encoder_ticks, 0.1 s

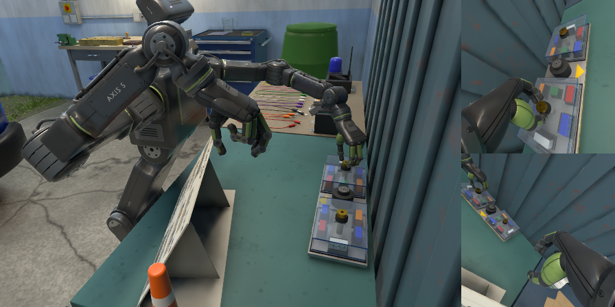R joints 131 83 -91 101 100 -91 6, 403 -418 383, 0 0 -100, 97 26 0, 46, tips 15 16 124, 24 77 126, 6 77 125, -10 40 66, -21 39 59. L joints 82 29 -89 70 91 -48 -11, 620 94 98, 1 0 -100, -66 75 -1, 29, tips 15 -25 124, 24 -69 125, 6 -69 125, -10 -42 58, -22 -41 53. Torso joints 466. Base. Camera 569 -921 660, -30 83 -48, 95 31 -5
3535,2993,1015,3201,3182,1017,2120,46,15,16,124,24,77,126,6,77,125,-10,40,66,-21,39,59,2984,2383,1035,2842,3083,1503,1920,29,15,-25,124,24,-69,125,6,-69,125,-10,-42,58,-22,-41,53,466,0,0,2048

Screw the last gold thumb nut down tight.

3534,2993,1014,3201,3182,1018,2120,46,15,16,124,24,77,126,6,77,125,-10,40,66,-21,39,60,3016,2393,973,2925,2896,1517,2294,31,15,-24,124,24,-70,125,6,-71,125,-10,-41,65,-21,-40,59,466,0,0,2048
